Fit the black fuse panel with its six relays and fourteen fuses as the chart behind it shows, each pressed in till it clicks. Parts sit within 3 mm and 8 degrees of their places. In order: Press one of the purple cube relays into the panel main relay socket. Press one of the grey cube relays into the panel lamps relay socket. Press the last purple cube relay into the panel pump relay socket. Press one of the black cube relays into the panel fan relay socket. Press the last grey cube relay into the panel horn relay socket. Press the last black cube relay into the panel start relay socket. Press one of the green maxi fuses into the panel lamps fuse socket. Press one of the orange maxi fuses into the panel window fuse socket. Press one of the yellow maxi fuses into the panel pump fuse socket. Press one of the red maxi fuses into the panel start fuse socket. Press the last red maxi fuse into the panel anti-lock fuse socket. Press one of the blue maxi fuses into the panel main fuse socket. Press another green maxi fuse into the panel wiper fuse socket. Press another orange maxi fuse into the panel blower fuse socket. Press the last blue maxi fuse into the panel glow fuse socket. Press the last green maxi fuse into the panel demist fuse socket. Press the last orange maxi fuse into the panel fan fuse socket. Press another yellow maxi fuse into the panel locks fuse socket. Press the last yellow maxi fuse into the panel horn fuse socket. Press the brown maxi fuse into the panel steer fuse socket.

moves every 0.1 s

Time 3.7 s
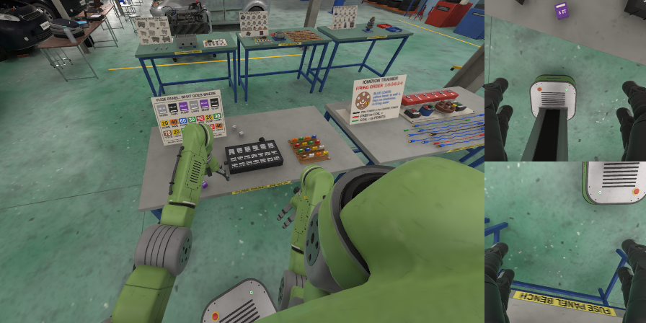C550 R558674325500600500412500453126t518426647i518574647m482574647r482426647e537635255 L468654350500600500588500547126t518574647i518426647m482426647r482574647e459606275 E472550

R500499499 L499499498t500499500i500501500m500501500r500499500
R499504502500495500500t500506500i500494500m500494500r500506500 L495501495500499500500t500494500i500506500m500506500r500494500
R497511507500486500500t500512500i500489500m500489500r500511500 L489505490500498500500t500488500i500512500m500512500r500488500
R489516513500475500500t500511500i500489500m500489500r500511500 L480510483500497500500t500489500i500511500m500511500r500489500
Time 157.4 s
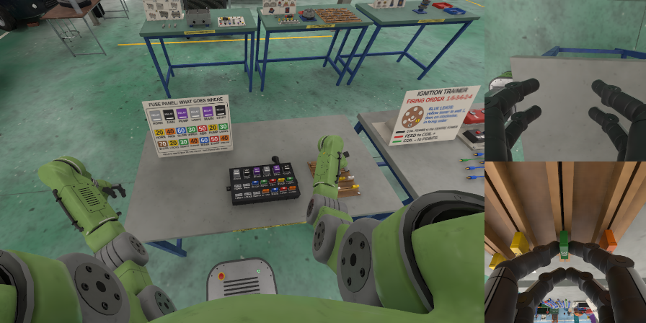C556 R627691369557582507488500599004t519489646i518509646m482506646r482495646e565632292 L375670313500600500487500599059t519538647i518462647m482463647r482538646e430617258 E493556

Rt500525486i500464478m500467477r500534476
Rt500525486i500466479
R500495499m500469478
R500488499
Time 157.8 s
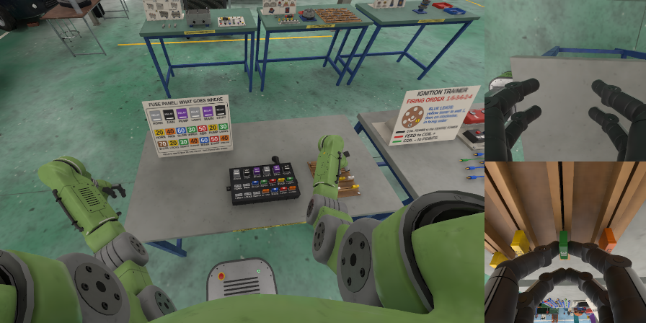C556 R627689369557582507488500599002t519490646i518508645m482505645r482495646e565632292 L375670313500600500487500599059t519538647i518462647m482463647r482538646e430617259 E493556

R499478499
R497469498
R487466494
R472470490
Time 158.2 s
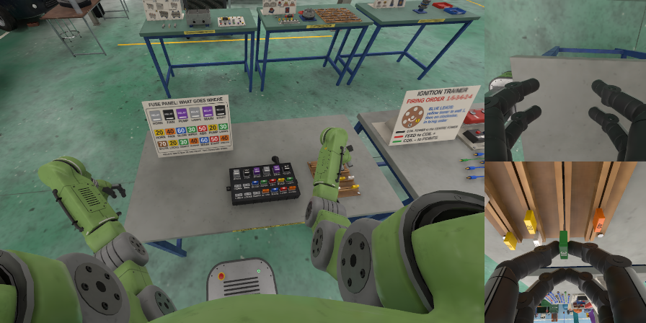C556 R623677367557582508487499599002t519490646i518508645m482505645r482495646e563632290 L375670313500600500487500599059t519538647i518462647m482463647r482538646e429617258 E493556

R460479486
R454489485
R452496484
R452499484
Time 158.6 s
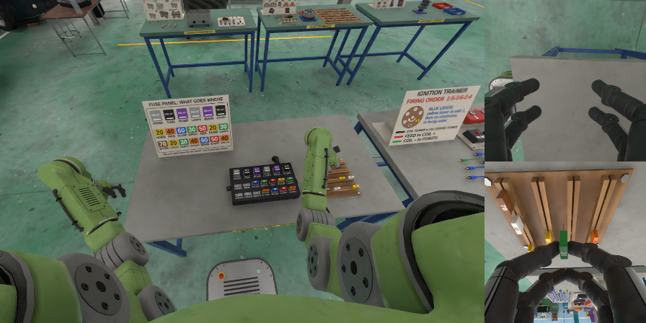C556 R606672362557582508487499599002t519490646i518508645m482505645r482495646e556636283 L375670313500600500487500599059t519538647i518462647m482463647r482538646e430617259 E493556

R452500484
R452500484
R452501483
R451501483
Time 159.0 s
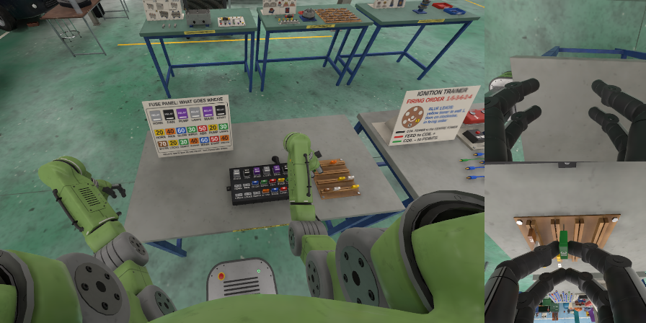C556 R583672355557582508487499599002t519490646i518508645m482505645r482495646e549638275 L375670313500600500487500599059t519538647i518462647m482463647r482538646e430617259 E493556

R451501483
R452500484
R452501484
R451501484
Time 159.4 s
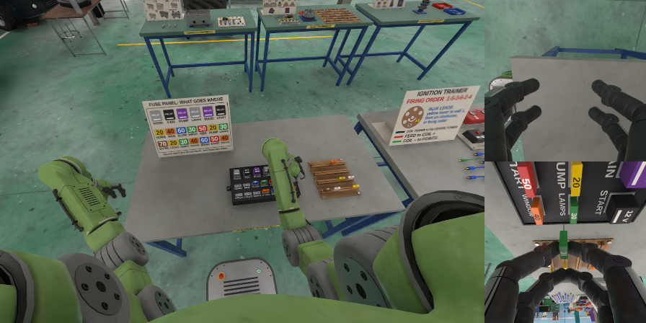C556 R565672349557582508487499599002t519490646i518508645m482505645r482495646e545639270 L375670313500600500487500599059t519538647i518462647m482463647r482538646e430617259 E493556

R451501483
R451500484499500501500
R452500484
R452500484
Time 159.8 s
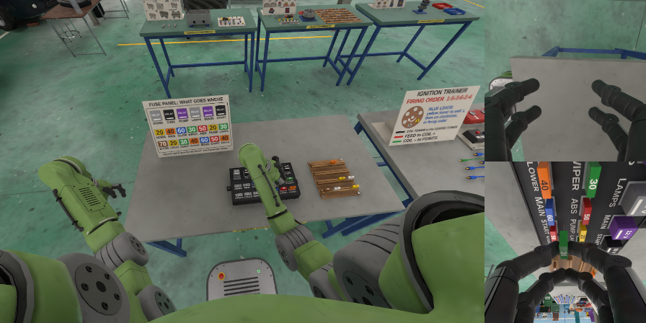C556 R541672342557582508487499599002t519490646i518508645m482505645r482495646e540637269 L375670313500600500487500599059t519538647i518462647m482463647r482538646e430617259 E493556

R452502484
R453504484
R462509486
R476516490
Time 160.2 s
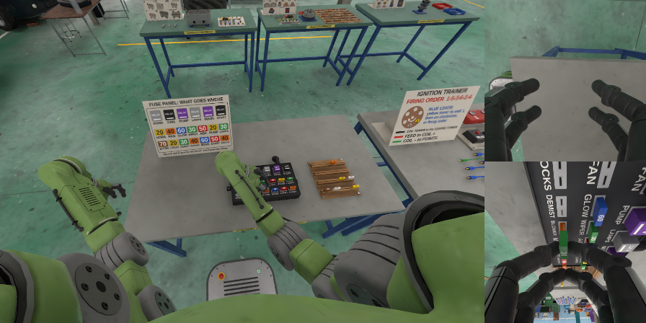C556 R524675336557582508487500599002t519490646i518508645m482505645r482495646e535633270 L375670313500600500487500599059t519538647i518462647m482463647r482538646e430617259 E493556

R489517495
R497511498
R500505499
hold
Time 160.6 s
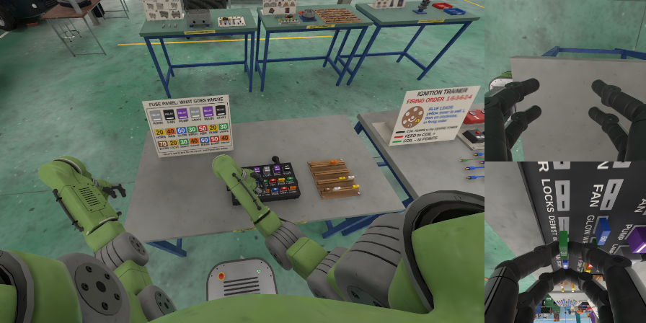C556 R522679335557582507488500599002t519490646i518508645m482505645r482495646e533635270 L375670313500600500487500599059t519538647i518462647m482463647r482538646e430617259 E493556

R501500499
hold
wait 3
R502500499
hold
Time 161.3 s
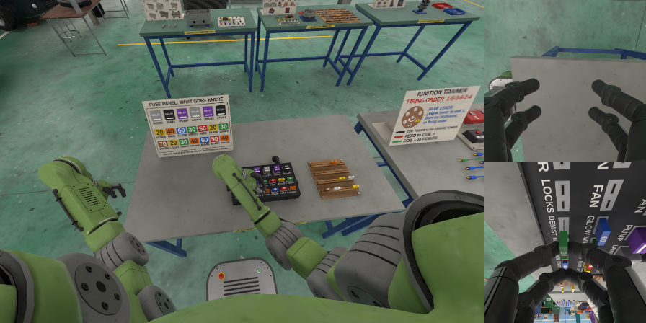C556 R522680335557582507487500599002t519490646i518508645m482505645r482495646e534636270 L375670313500600500487500599059t519538647i518462647m482463647r482538646e430617259 E493556

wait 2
R501500499
R501502499
R501506499
R501509500
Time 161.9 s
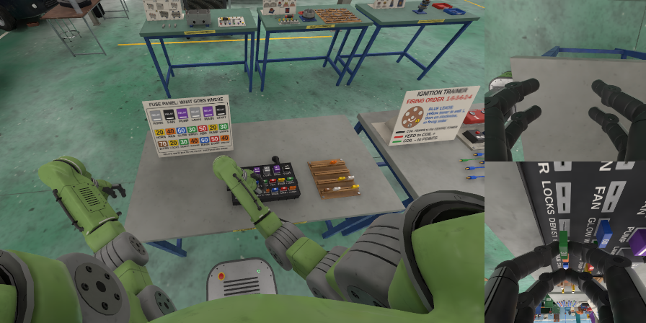C556 R522681335557582507488500599002t519490646i518508645m482505645r482495646e534636270 L375670313500600500487500599059t519538647i518462647m482463647r482538646e430617259 E493556

R501506500
hold
hold
hold
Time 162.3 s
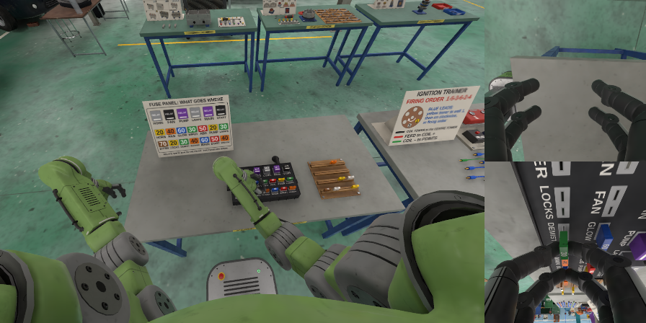C556 R522682336557582507488500599002t519490646i518508645m482505645r482495646e534637271 L375670313500600500487500599059t519538647i518462647m482463647r482538646e430618259 E493556

R502502499
R502504499
R501504499
R501504498
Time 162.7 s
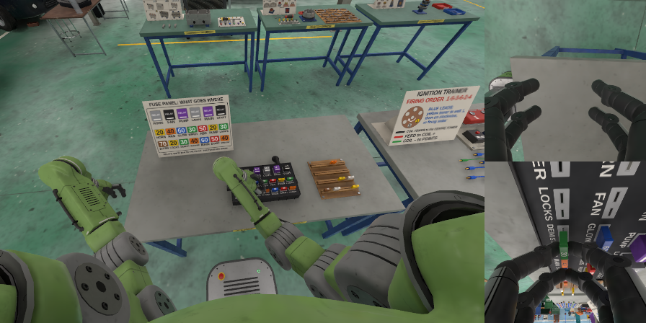C556 R522683336556582507488500599002t518490646i518508645m482505645r482495646e534637270 L375670313500600500487500599059t519538647i518462647m482463647r482538646e430617259 E493556

R502504498
hold
hold
R502505499
